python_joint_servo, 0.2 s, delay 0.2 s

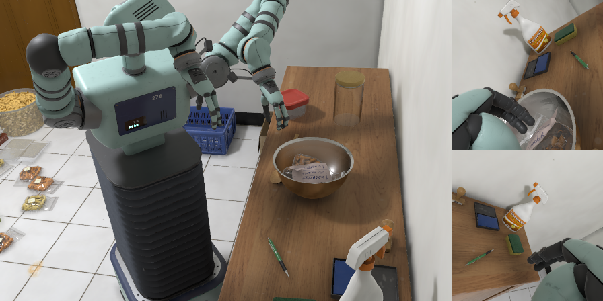R joints 152 40 -91 96 -109 98 -124, 464 56 1123, 0 0 -100, 100 0 0, 81, tips 13 -10 103, 18 89 104, 3 90 105. L joints 42 129 -7 144 108 -63 87, 408 275 997, 5 0 -100, -100 -6 -5, 42, tips 13 -12 104, 18 -66 105, 4 -67 105. Torso joints 143. Camera 1376 -331 1691, -75 35 -56, 47 88 -8
right.servo_j([2.656, 0.696, -1.581, 1.670, -1.898, 1.719, -2.156])
right.gripper.move(0.081)
right.move_thumb(0.013, -0.010, 0.103)
right.move_index(0.018, 0.089, 0.104)
right.move_middle(0.003, 0.090, 0.105)
left.servo_j([0.732, 2.249, -0.119, 2.512, 1.886, -1.108, 1.527])
left.gripper.move(0.042)
left.move_thumb(0.013, -0.012, 0.104)
left.move_index(0.018, -0.066, 0.105)
left.move_middle(0.004, -0.067, 0.105)
torso.move(0.143)

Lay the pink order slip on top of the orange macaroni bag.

finish()
